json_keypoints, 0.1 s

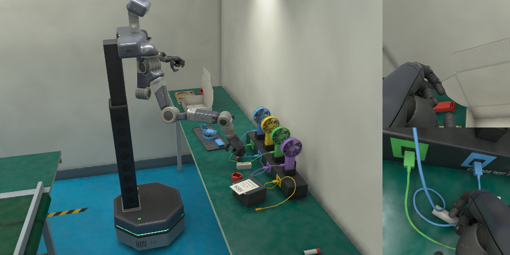R 486 -472 32, -21 29 -93, 81 -48 -33, 38, tips 15 11 113, 15 83 114, 6 43 74, -10 40 66, -21 39 60. L 351 348 305, 44 -16 -88, -87 -34 -36, 17, tips 17 -25 106, 17 -70 108, 6 -44 74, -10 -41 66, -21 -39 60. Base. Camera -84 -2174 1051, 17 89 -43, 98 -21 -4
{"right": {"points": [511.8, -506.6, 144.4, 462.8, -458.0, 42.0, 509.6, -485.3, 22.8], "thumb": [14.9, 10.5, 113.3], "index": [15.0, 82.7, 113.8], "middle": [6.2, 43.4, 74.0], "ring": [-9.7, 39.9, 65.8], "little": [-21.0, 38.7, 59.8]}, "left": {"points": [298.6, 368.0, 411.2, 335.0, 342.1, 298.3, 367.0, 354.9, 311.7], "thumb": [16.6, -24.5, 106.3], "index": [16.9, -69.5, 107.5], "middle": [6.5, -43.5, 74.3], "ring": [-9.7, -40.5, 66.5], "little": [-21.0, -38.9, 59.8]}, "base": [0.0, 0.0, 0.000]}

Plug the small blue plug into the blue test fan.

{"right": {"points": [506.6, -503.9, 144.4, 457.5, -455.2, 42.2, 504.4, -482.6, 22.8], "thumb": [15.2, 11.0, 112.7], "index": [15.0, 82.9, 114.0], "middle": [6.2, 43.6, 73.2], "ring": [-9.7, 39.9, 65.6], "little": [-21.2, 39.2, 59.4]}, "left": {"points": [298.7, 367.8, 411.3, 335.2, 341.8, 298.4, 367.0, 354.5, 311.7], "thumb": [16.8, -24.6, 106.3], "index": [16.8, -69.8, 108.0], "middle": [6.5, -43.8, 74.2], "ring": [-9.8, -40.2, 65.8], "little": [-21.3, -39.3, 59.5]}, "base": [0.1, 0.0, 0.000]}
